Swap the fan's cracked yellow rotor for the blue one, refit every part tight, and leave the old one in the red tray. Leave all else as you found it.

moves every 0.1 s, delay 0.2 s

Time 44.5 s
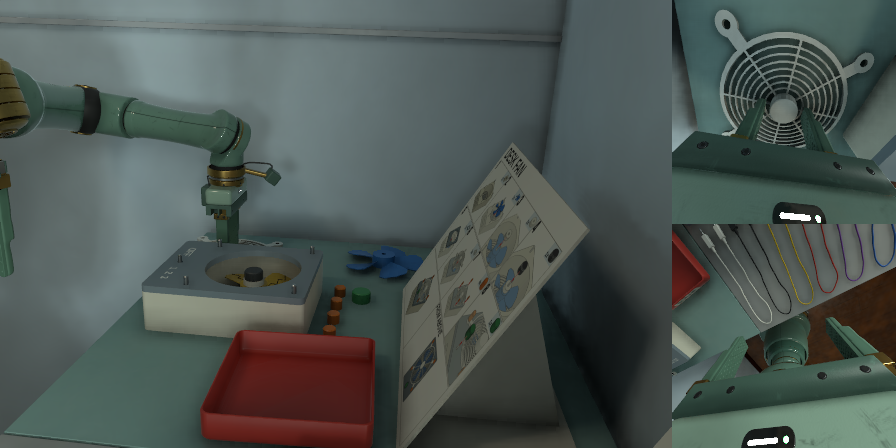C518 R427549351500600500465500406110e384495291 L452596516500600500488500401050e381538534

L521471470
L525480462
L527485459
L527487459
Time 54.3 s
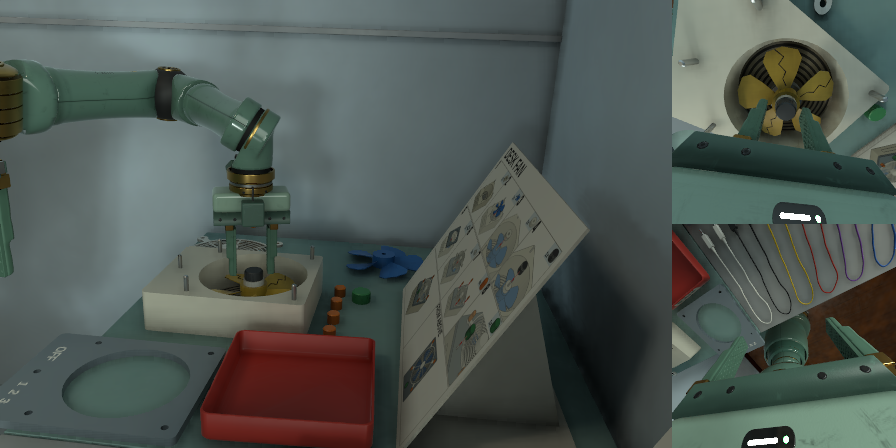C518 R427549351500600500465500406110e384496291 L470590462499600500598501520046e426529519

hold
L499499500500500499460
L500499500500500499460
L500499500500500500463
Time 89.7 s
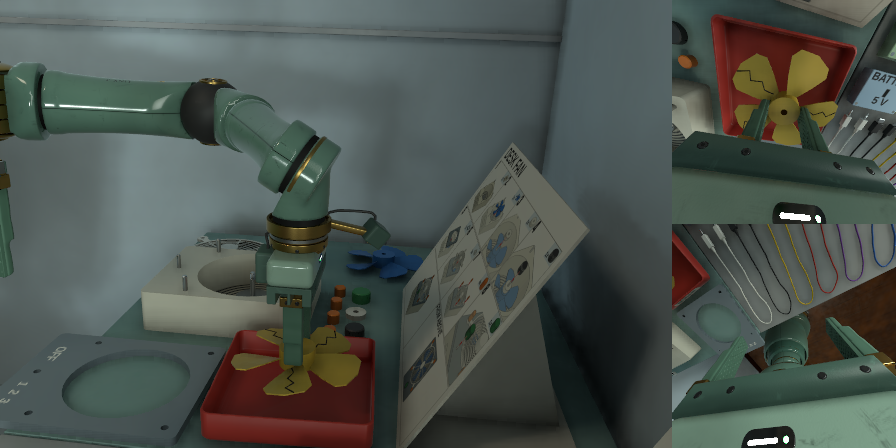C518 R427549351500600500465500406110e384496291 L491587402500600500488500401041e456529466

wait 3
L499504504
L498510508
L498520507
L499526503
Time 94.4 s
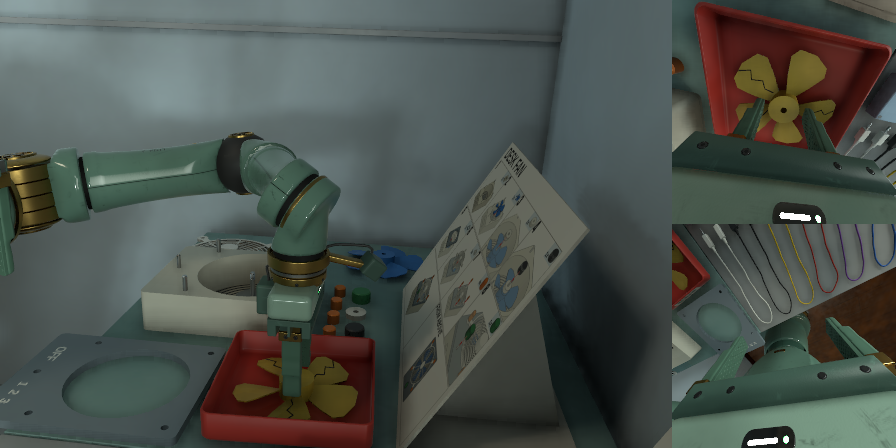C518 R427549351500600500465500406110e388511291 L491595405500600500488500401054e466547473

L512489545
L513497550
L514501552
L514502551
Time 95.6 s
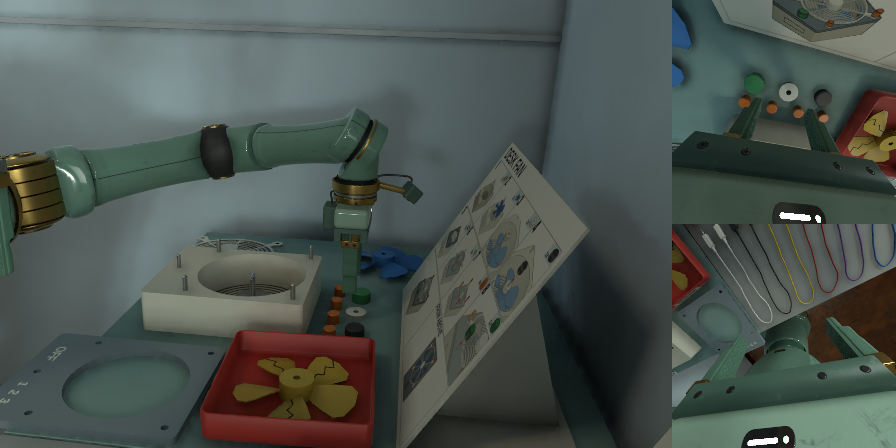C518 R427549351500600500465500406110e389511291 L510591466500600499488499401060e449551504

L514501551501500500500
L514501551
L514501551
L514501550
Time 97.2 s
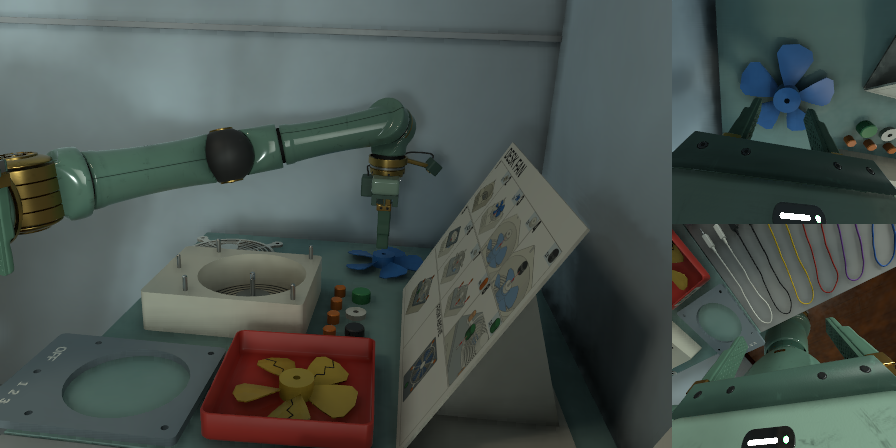C518 R427549351500600500465500406110e389511291 L525594513500600500488500401060e455552497

L501513499
L499506500
L499501500
hold
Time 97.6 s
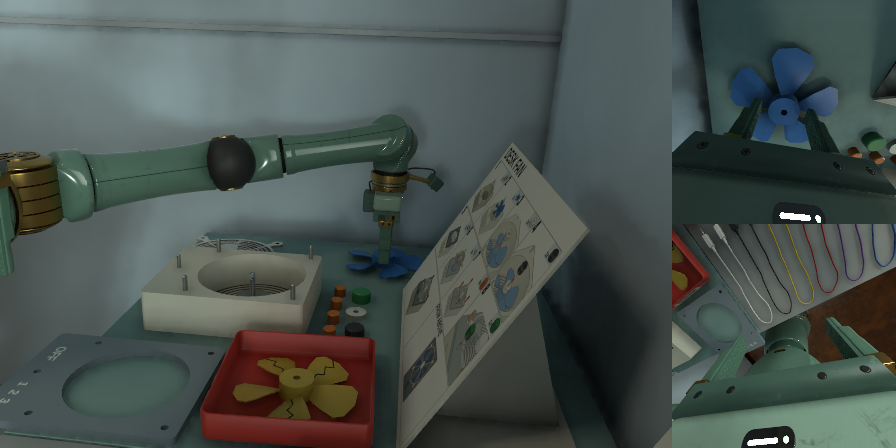C518 R427549351500600500465500406110e389511291 L525600512500600500488500401060e455554497

L499499500500500500460
L499499500500500500460
L500499500500500500460
L500499500500500500490
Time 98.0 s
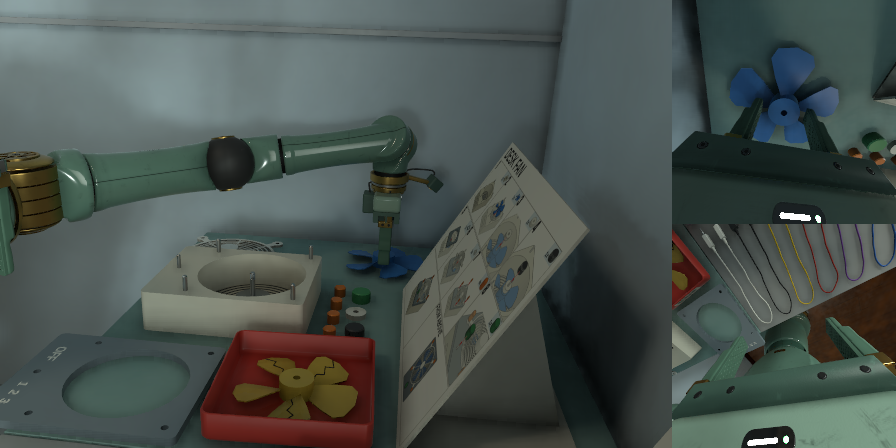C518 R427549351500600500465500406110e389511291 L525600512500600500488500401040e455554497

L499499500500500500490
L499499500500500500490
hold
hold
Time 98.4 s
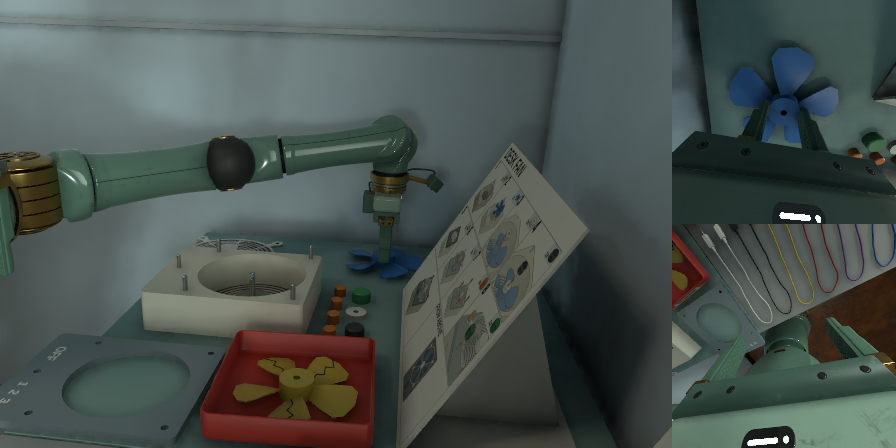C518 R427549351500600500465500406110e389511291 L525600512500600500488500401040e455554497

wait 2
L499488500
L498476498
L491466491
L482463483
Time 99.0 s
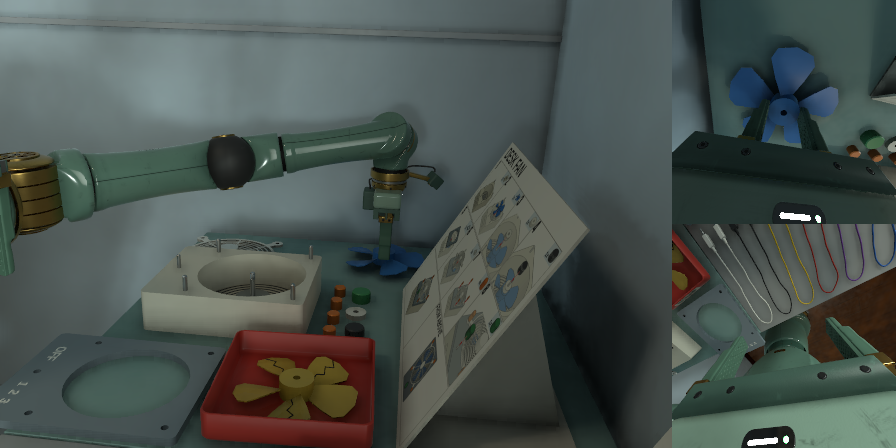C518 R427549351500600500465500406110e389511291 L525596512500600500488500401040e455552497

L473467476
L467473470
L464480466
L462484465
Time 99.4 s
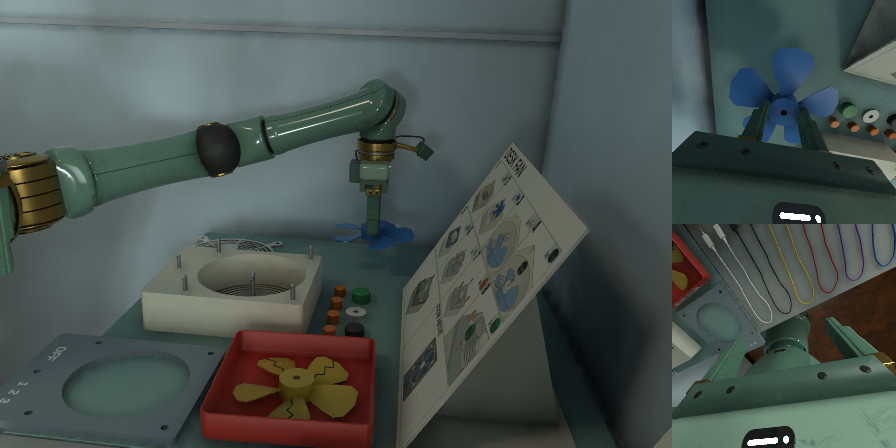C518 R427549351500600500465500406110e389511291 L515582502501600501488501401040e446550508

L461490464
L461495463
L461498463
L460498463
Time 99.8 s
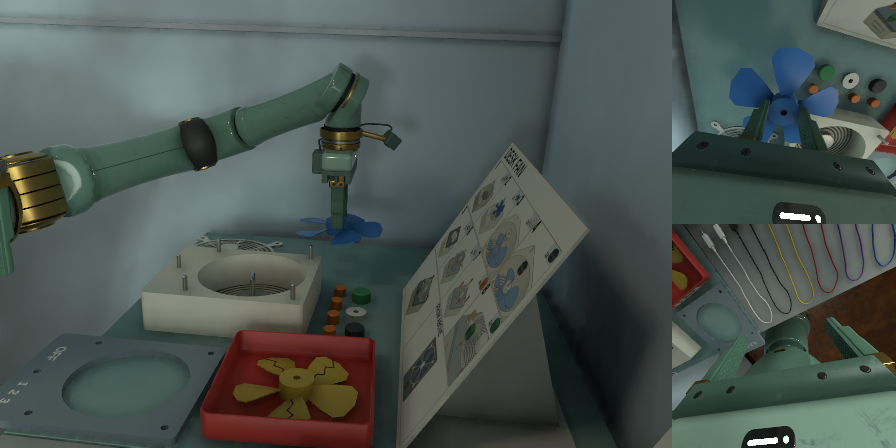C518 R427549351500600500465500406110e389511291 L499577488501600501488501401040e437550515

L460498463
L460498463
L463498465
L467499469
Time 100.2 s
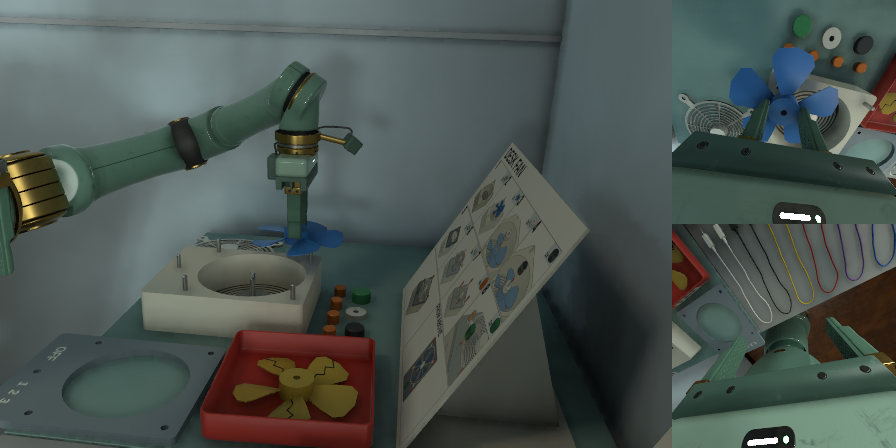C518 R427549351500600500465500406110e389511291 L482577473501600501488501401040e433551518

L475499476
L482499483
L490499491e500496500
L496500497e499497501
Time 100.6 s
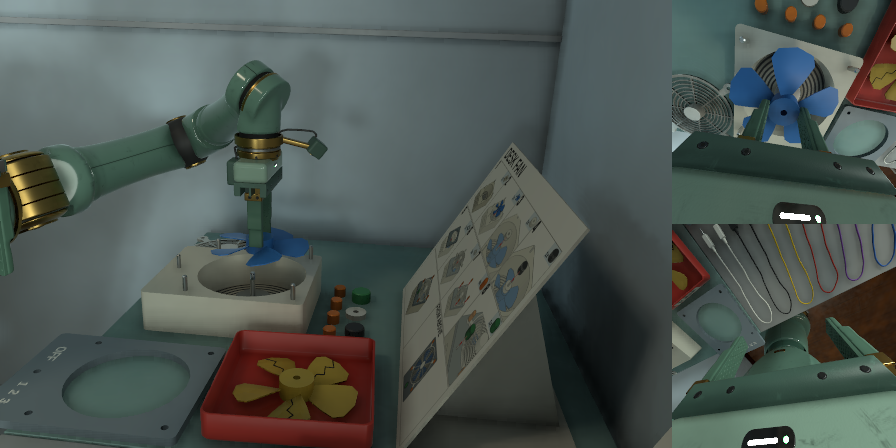C518 R427549351500600500465500406110e389511291 L471576463500600501488501401040e433550518

Le499499501
hold
L500499500
hold
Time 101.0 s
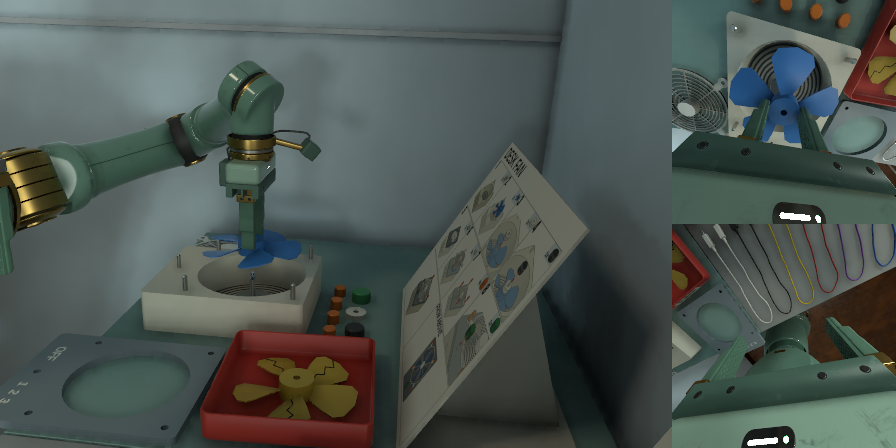C518 R427549351500600500465500406110e388510291 L470577462500600501488500401040e433549518

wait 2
R500500500
L499500500
Le499497501
R499501500 L500500500e498494501
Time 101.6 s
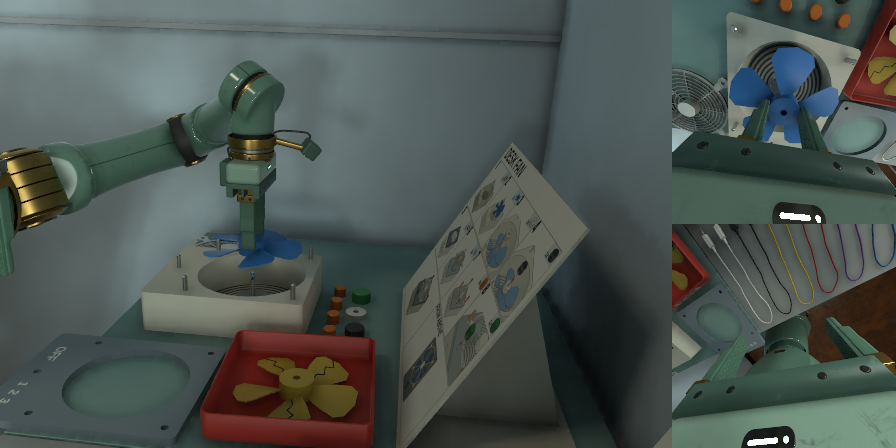C518 R427549351500600500465500406110e388510291 L470577462500600501488500401040e433549518

Re499497498 Le496490502
Re499496499 Le495489502
R500500500e498494499 Le494487502
Re497492499 L499500500e494486502
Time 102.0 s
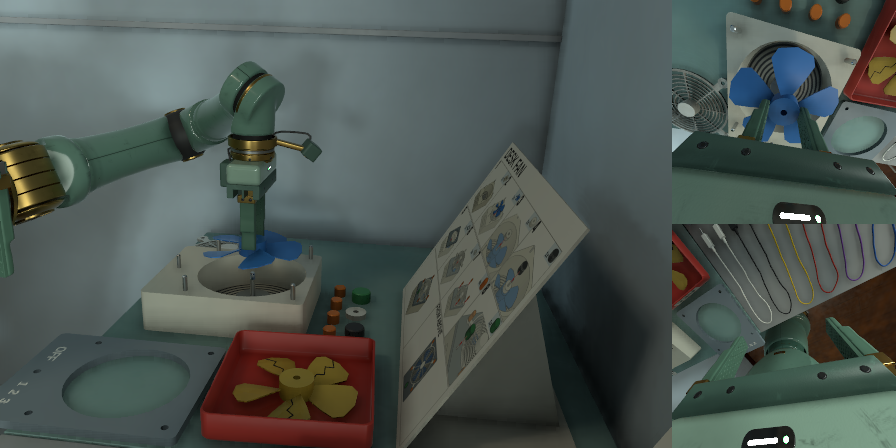C518 R427549351500600500465500406110e388509291 L470577462500600501488501401040e431545518

Re497491499 Le494485502
Re497491499 Le494484502
Re497491499 Le494484502
Re497490500 Le495484501
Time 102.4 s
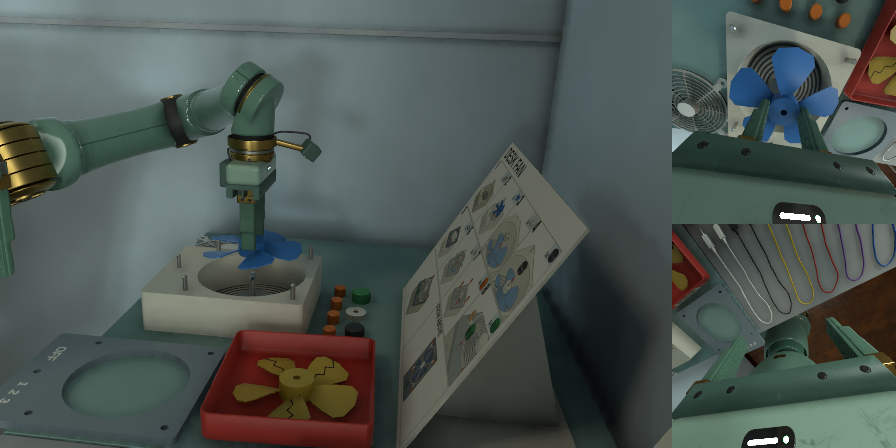C518 R427549351500600500465500406110e387505291 L470577462499600501488501401040e429539519

Re497490500 Le495483501
Re496489500 Le495482501
Re496490500 Le495482501
Re497491500 L500499501e496484500
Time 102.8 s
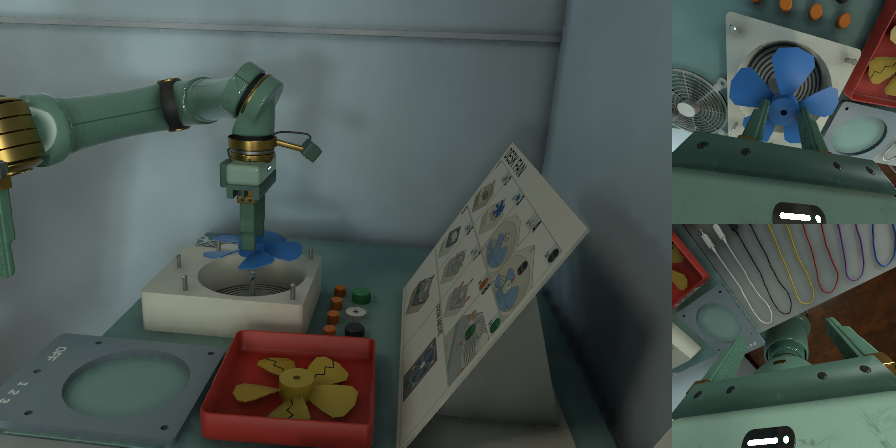C518 R427549351500600500465500406110e386501291 L470577462499600501488500401040e427532519

Re497490500 Le496484500
R499499499e496488501 Le497481500
Re496489501 Le497481499
Re497491501 L499498500e497484499
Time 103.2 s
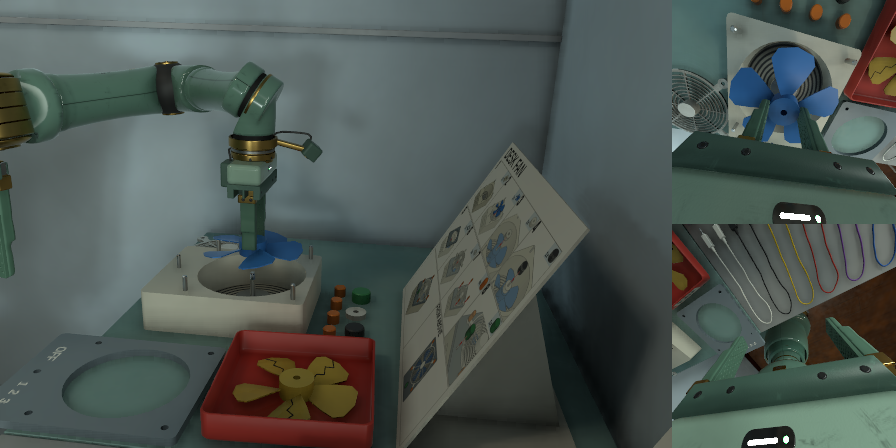C518 R427549351500600500465500406110e384496291 L470577462499600500488500401040e426524519

R499499500 Le498486500
Re499495501 Le499491500
Re499496501 Le499496500
L500498500
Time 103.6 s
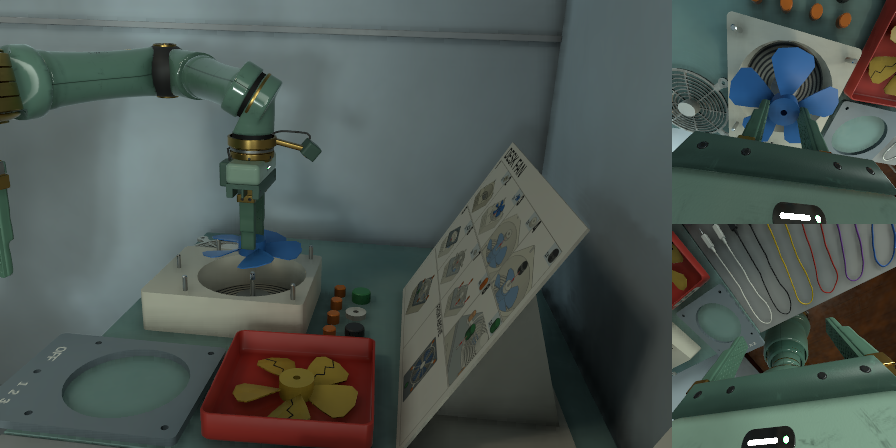C518 R426549351500600500465500406110e384493292 L470577462500600500488500401040e425518519

hold
hold
hold
L499509500
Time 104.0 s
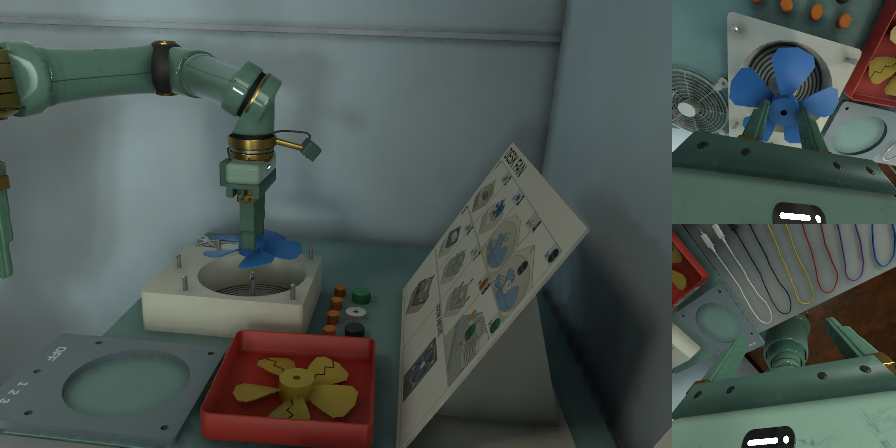C518 R427549351500600500465500406110e383493292 L470577462500600500488500401040e425518519

L498518500500500499500
L499521500
R500499500 L499519500
L499517500
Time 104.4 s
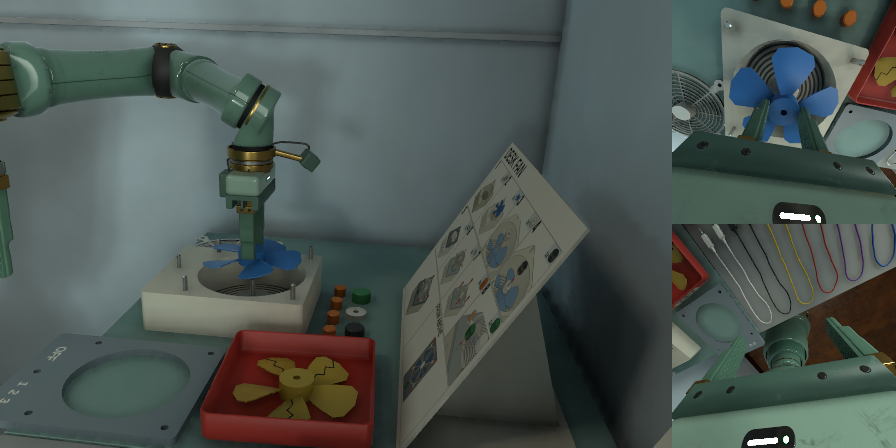C518 R427549351500600500465500406110e383493292 L470583462500600500488500401040e425519519

L499516500
L500515500
L499515500
L499513501
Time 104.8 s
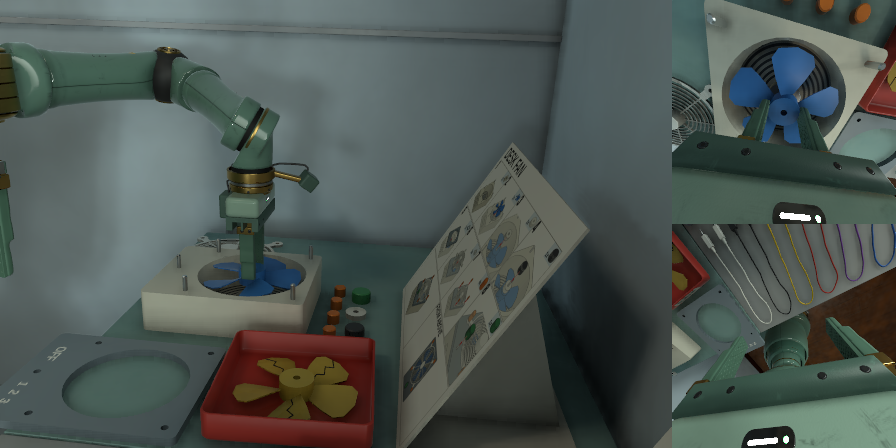C518 R427549351500600500465500406110e383493292 L470590462500600500488500401040e426521518

L499509501
L500504500
hold
hold
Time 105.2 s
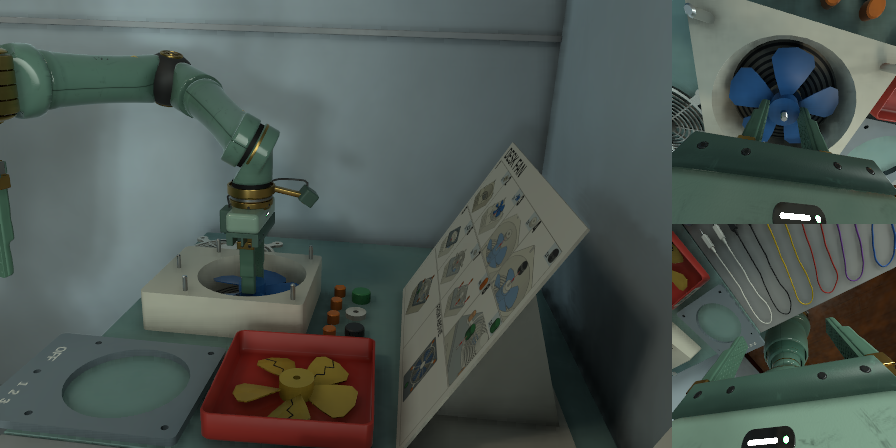C518 R427549351500600500465500406110e383493292 L470595462500600500488500401040e426522518

L499499500
L499499500500500500513
hold
hold
hold
